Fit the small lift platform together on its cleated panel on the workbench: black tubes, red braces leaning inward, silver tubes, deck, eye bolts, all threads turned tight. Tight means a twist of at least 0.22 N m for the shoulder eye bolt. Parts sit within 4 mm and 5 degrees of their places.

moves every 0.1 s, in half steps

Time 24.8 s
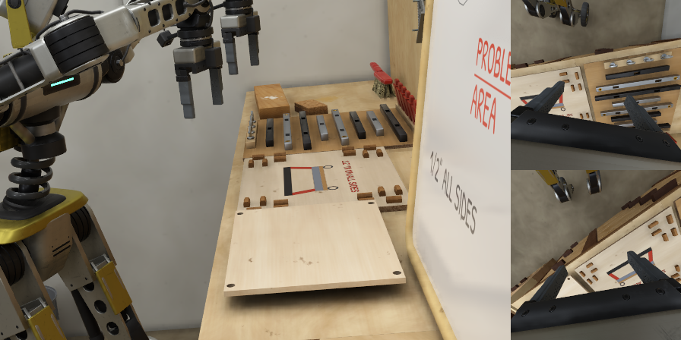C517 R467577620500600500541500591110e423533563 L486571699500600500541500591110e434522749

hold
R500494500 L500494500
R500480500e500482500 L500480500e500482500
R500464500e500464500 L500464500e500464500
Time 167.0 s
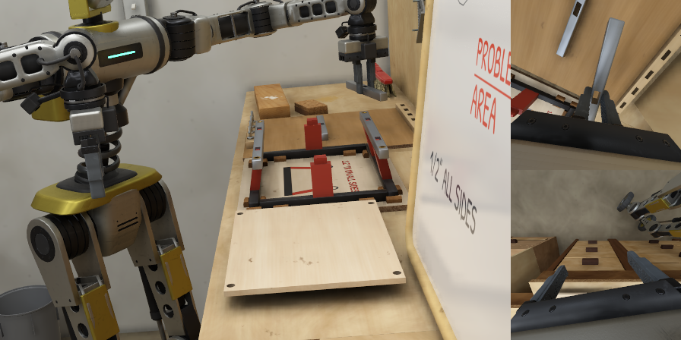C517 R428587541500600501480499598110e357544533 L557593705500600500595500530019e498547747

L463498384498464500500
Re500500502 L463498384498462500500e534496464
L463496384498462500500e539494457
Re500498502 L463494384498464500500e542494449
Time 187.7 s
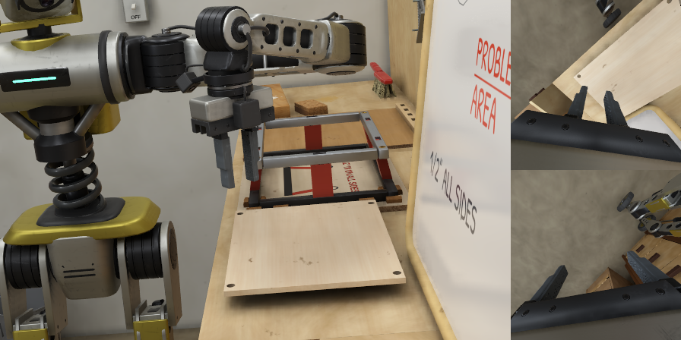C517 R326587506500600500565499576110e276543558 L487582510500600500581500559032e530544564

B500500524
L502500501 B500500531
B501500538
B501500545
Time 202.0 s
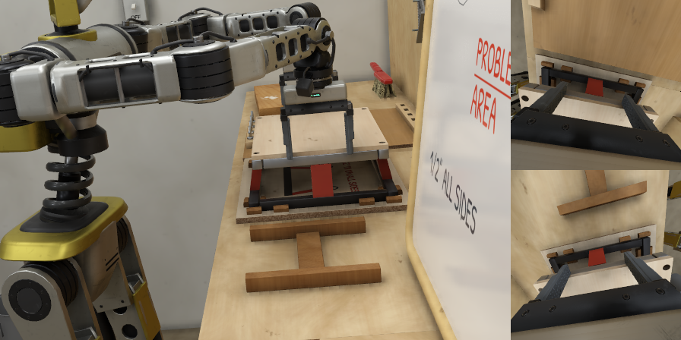C517 R520596586501600499400501503099e476543529 L522596677500600499600500497101e460547713

hold
hold
hold
R498494499 L500492500
R497488495500502500500 L499484502
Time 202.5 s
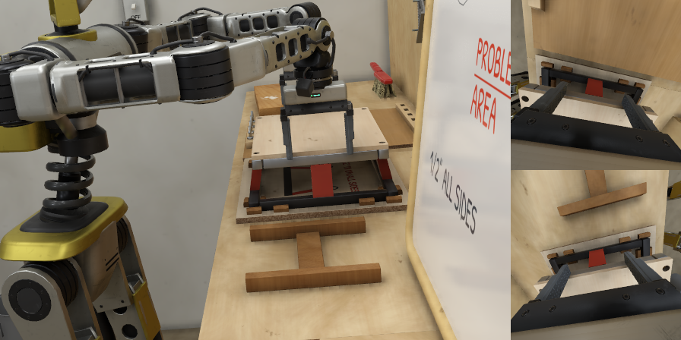C517 R520595585500600500400500503099e476543528 L522596677500600499600500497101e460547713

R491482482500506500500 L496476505500490500500
R483480469500510500500 L491476508500478500497
R472480452500514500500 L483480513500462500500
R464482437499518502500 L478488522500448500492
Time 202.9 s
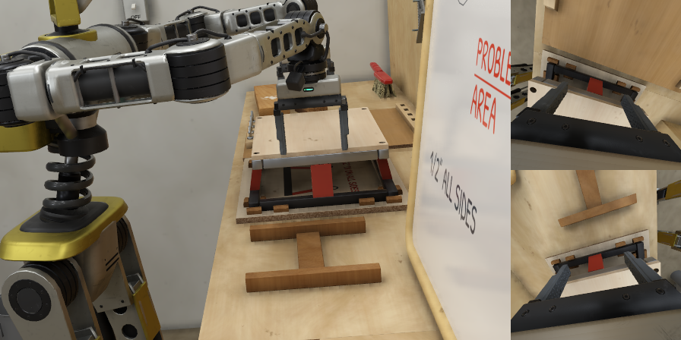C517 R516591579501600500401501510099e474542520 L521591679500600499599500514098e458546714

R459488427499522502500e476492422 L473498529500434500500
R457492422500524500500e470492420 L468508532500426500488
R457492422500524500500e464496420 L466512533500422500500
R457492422499524502500e460500425 L466514531500422500486
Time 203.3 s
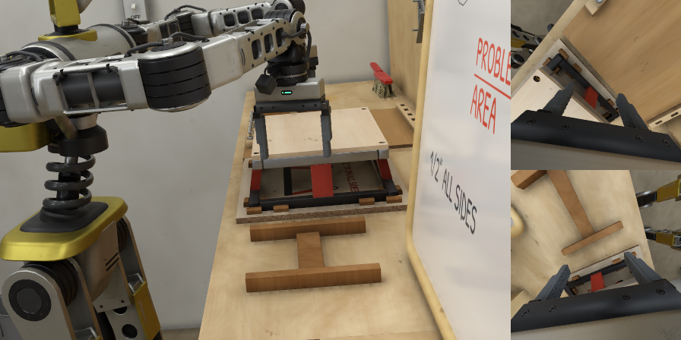C517 R507589562501600499404501527099e467540503 L514592686501600500578499562078e449545717

R457492422499524502500e455498428 L468514532499422502500
R457492422500524500500e450500430 L468512533499420502487
R457492422500524500500e446498435 L468512533500420500500
R455494421499522502500e441498438 L468514532500422500488
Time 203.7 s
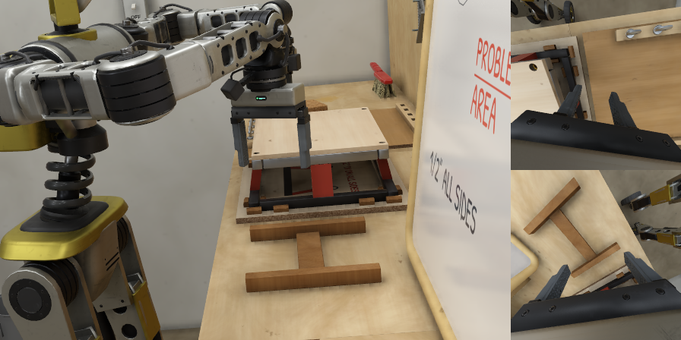C517 R498587545501600499410501544099e456540487 L507595693501600500530500595051e439544719

R457492422499522502500 L468512532500422500500
R457492422500524500500 L468512532500422500493e463498504
R457492422500524500500 L466512533499422502500
R457492422500524500500 L468512533500422500500
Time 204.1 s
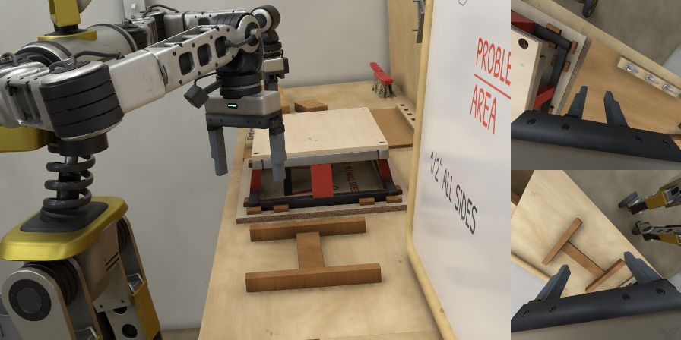C517 R488586528501600500419501559099e441540474 L500597700500600500472500596032e430543720

R457492422499524502500 L468514532500422500500
R456494424499524502500 L468512532500422500500
R458494425500522500500 L468512532500422500500
R461496428500522500500 L468512533500422500497e465498497
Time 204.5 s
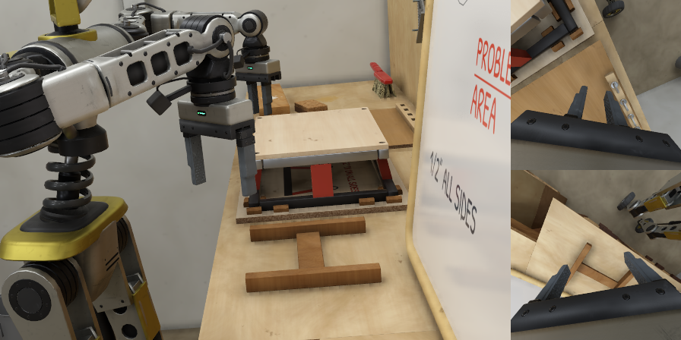C517 R479584511500600500431500573099e424542466 L493600707500600500423500564032e422540720

R467502440500518500500 L468514532500422500497e463498496
R475506456499514502500 L471516530500426500500e470500496
R486508474499508502500 L475518525499440502500
R494510487 L481518519500454500500
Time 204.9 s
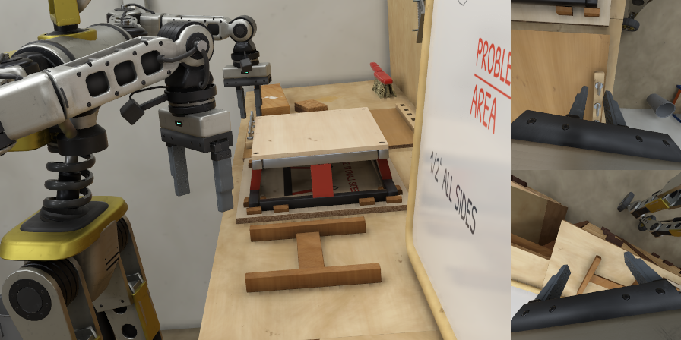C517 R473585501500600500440500580099e413543464 L487603713500600500401500516029e415540719

R497508495 L488516511500472500500
L494512504500488500500
L499508502500496500500
R502500501500502500500
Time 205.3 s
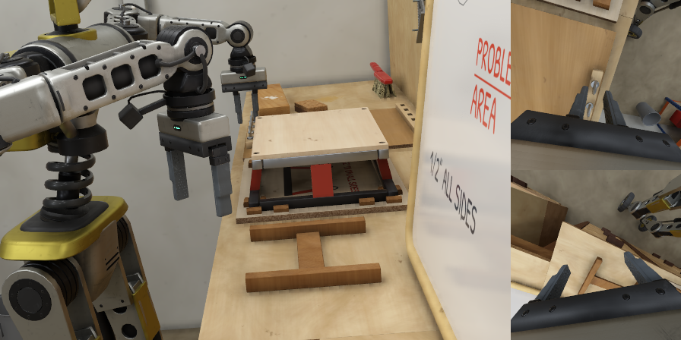C517 R473586501500600500440500580099e412543464 L485606715500600500400500502029e414540719

L500500500
R500500500
hold
L500508500
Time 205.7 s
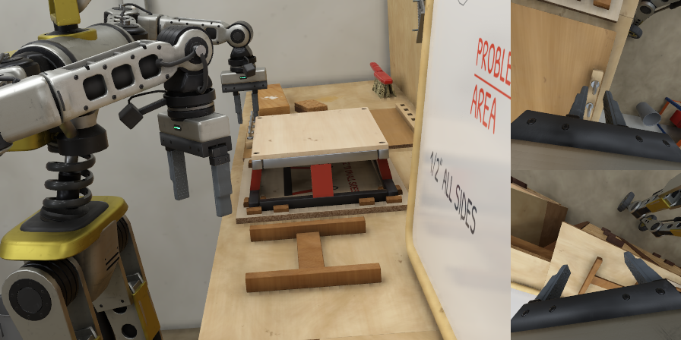C517 R473586501500600500440500580099e412543464 L485606715500600500400500502029e414540719

L502516501
L502524501
L502530501
L499530502
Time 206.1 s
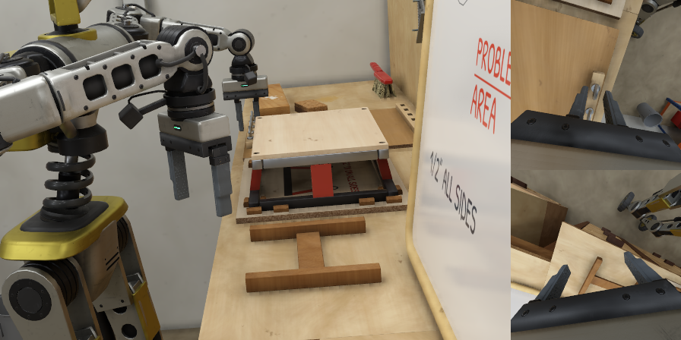C517 R473586501500600500440500580099e412543464 L485612715500600500400500502029e415540719

L500526500
L500516500
L500508500
hold
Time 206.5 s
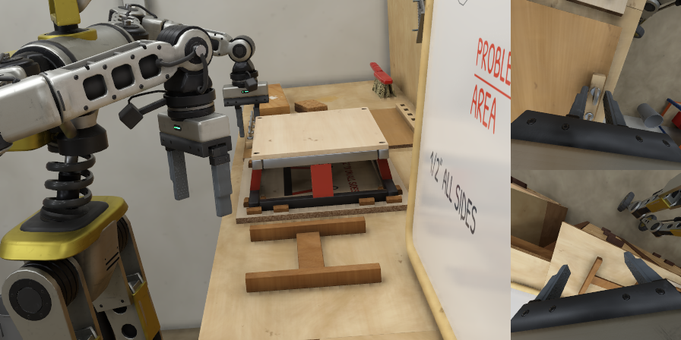C517 R473586501500600500440500580099e412543464 L485615715500600500400500502029e416540719

hold
L500500500500500500471
hold
hold
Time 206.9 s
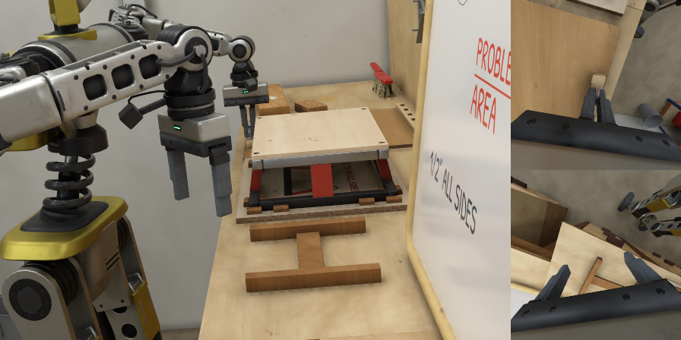C517 R473586501500600500440500580099e412543464 L485615715500600500400500502007e416540719

hold
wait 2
L500494500
L500486500
L500474500500498500500
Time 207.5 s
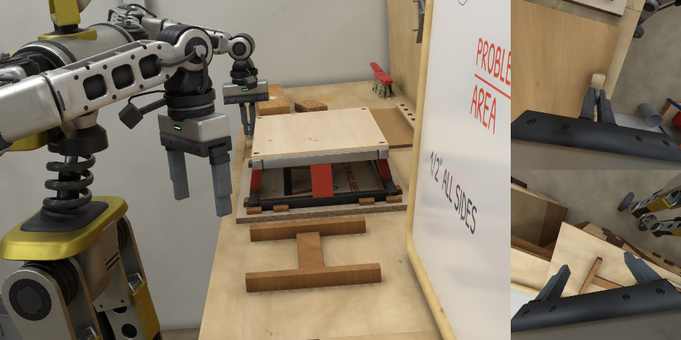C517 R473586501500600500440500580099e412543464 L485613715500600500400500502007e416540719

L503462499500496500500
L508450496500494500500
L514442496500494500500e508506501
L523434493500496500500e516512503
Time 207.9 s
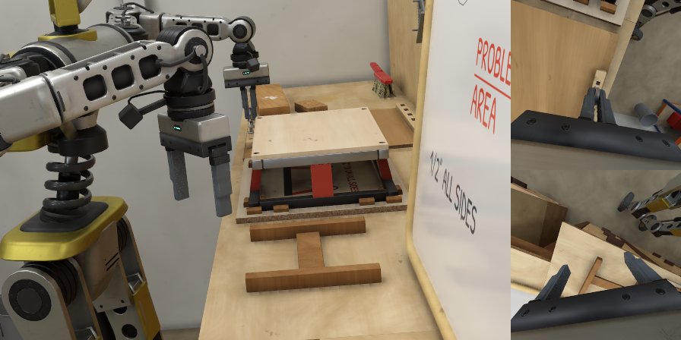C517 R473586501500600500440500580099e412543464 L487602714500600500400500498007e415540719

L531430489500496500500
L536432480499494502500
L541440467499494502500
L546456446502494501500
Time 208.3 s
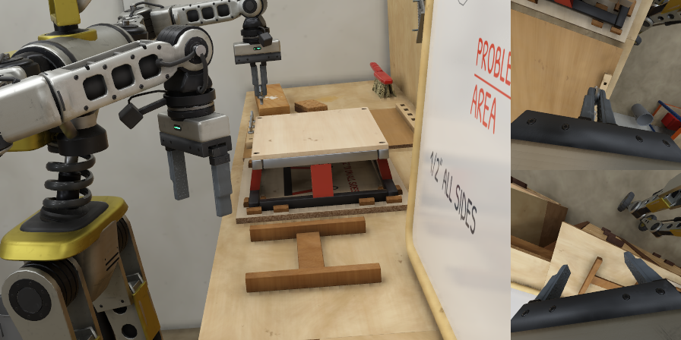C517 R473586501500600500440500580099e412543464 L496588709500600500400500494007e423541720

L548470426500494500500
L550484407500496500500
L553494393500496500500
L553498385500494500500
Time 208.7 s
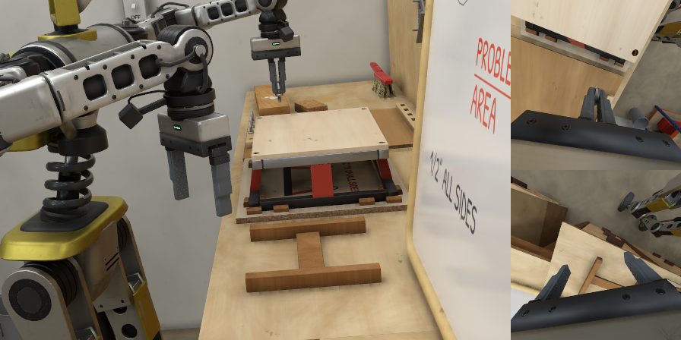C517 R473586501500600500440500580099e412543464 L507585688499600500400499490007e441543719

L554498383500494500500
L552498384500494500500
L553498385499494497500
L553498385499496497500
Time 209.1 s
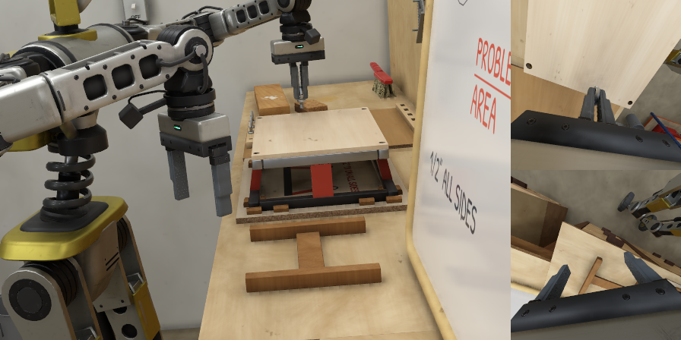C517 R473586501500600500440500580099e412543464 L518584662500600500401500486007e464547711

L553498385498496499500e596502433
L552498384500494500500e592502421
L552498384500494500500e583502416
L552500384500494500500
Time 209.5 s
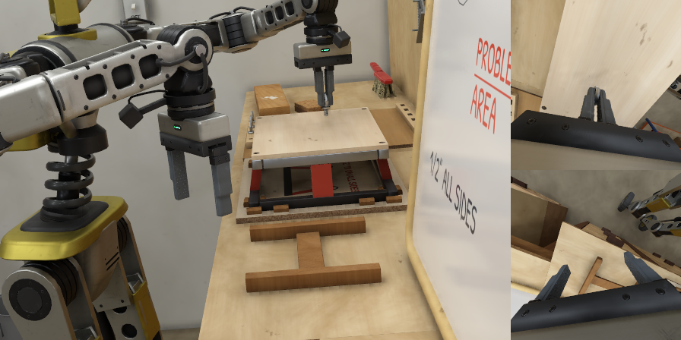C517 R473586501500600500440500580099e412543464 L530584637499600500402499482007e484548694

L553498385
L553498385499496497500
L553498385499494497500
L553500387499494497500
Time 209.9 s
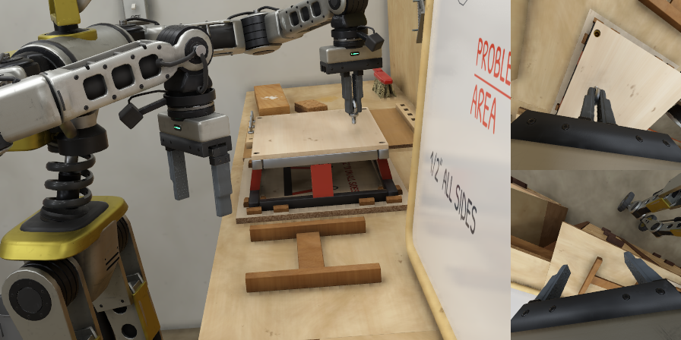C517 R473586501500600500440500580099e412543464 L540583615499600500402499478007e498547670

L551502393501496498500
L542506413501496498500
L531510434
L519512462498498499500
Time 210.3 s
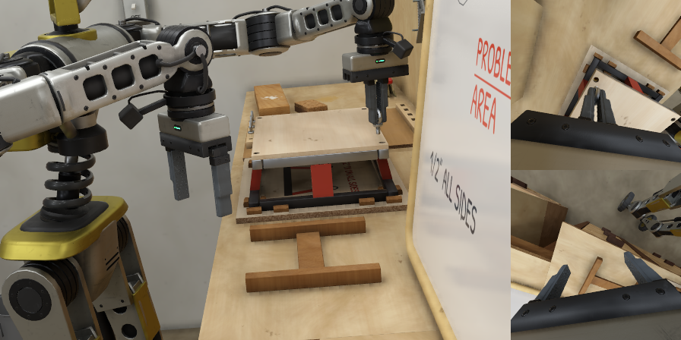C517 R473586501500600500440500580099e412543464 L549585594499600501403500475007e502545648

L510510482498498499500
L506506494
hold
L500500500
hold
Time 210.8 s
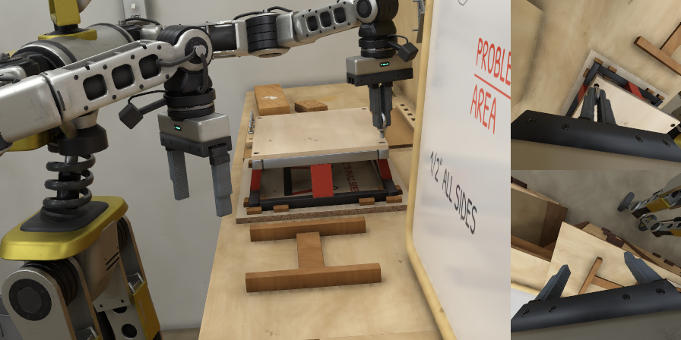C517 R473586501500600500440500580099e412543464 L550586593500600500403500475007e502545645

hold
L499502502500498500500
L499504502
L498506499500496500500e501496504
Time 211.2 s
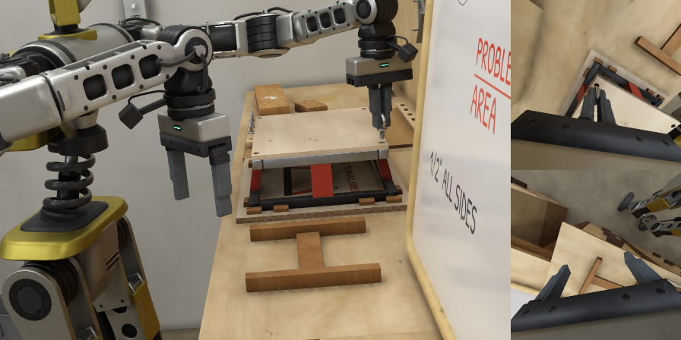C517 R473586501500600500440500580099e412543464 L550587593500600500404500473007e502546645

L498508499500494500500
L499510502500494500500
L499514502
L500516500
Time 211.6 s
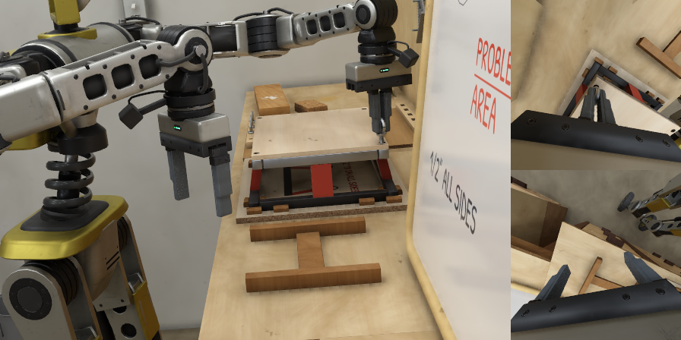C517 R473586501500600500440500580099e412543464 L550589593500600500405500470007e502546646

L500514500
L500510500
L500506500
hold
hold
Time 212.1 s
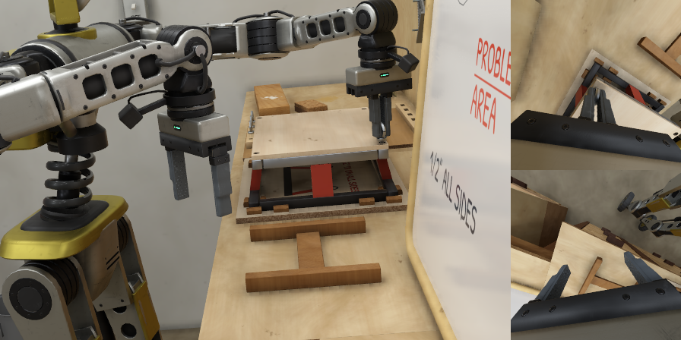C517 R473586501500600500440500580099e412543464 L550591593500600500405500470007e502547646

L500504500500550500500
L500504500500600500500
L500504500500618500500
L502504501500620500500e501494503
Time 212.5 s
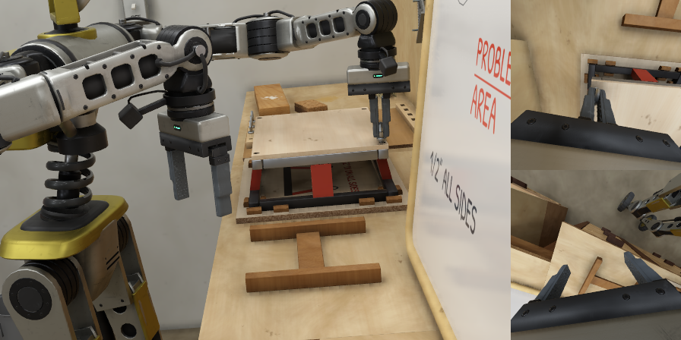C517 R473586501500600500440500580099e412543464 L550591593500600500404500527007e502547646

L502504501500622500500
L500504500500622500500
L500504500499622502500
L500504500499620502500
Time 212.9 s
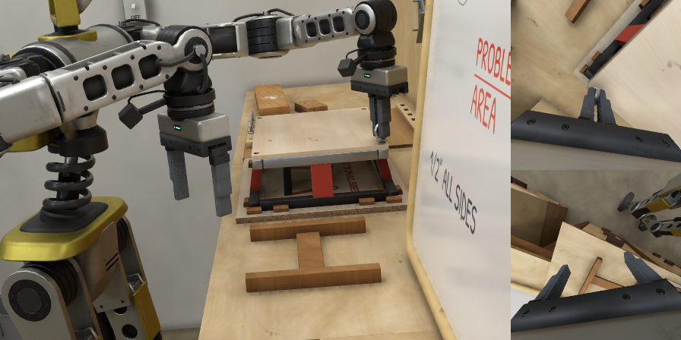C517 R473586501500600500440500580099e412543464 L550591593500600500461500592007e502547646

L500504500500620500500e501494503
L500504500500622500500
L500504500499622502500
L500504500500620500500
